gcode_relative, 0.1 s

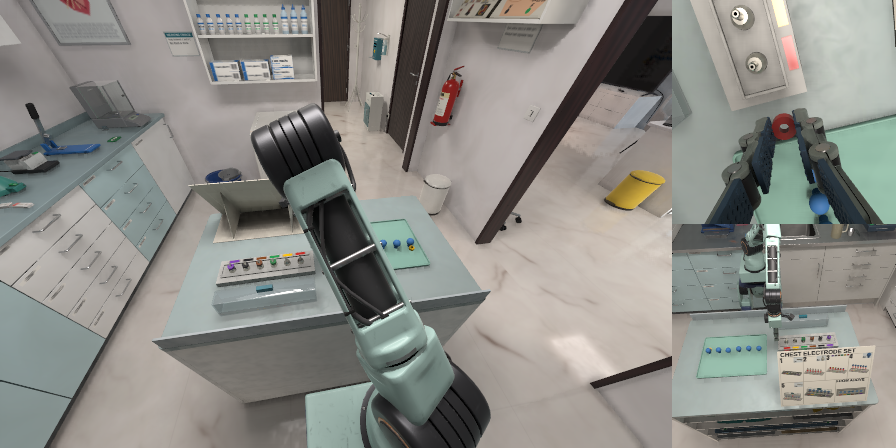R 566 116 976, 0 -1 -100, 100 0 0, 21. Base. Camera 2 122 1571, 72 -11 -68, -16 -99 0

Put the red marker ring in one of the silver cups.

G91 G1 X-5.1 Y15.0 Z1.0 A0.0 B0.0 C0.0 S15.0
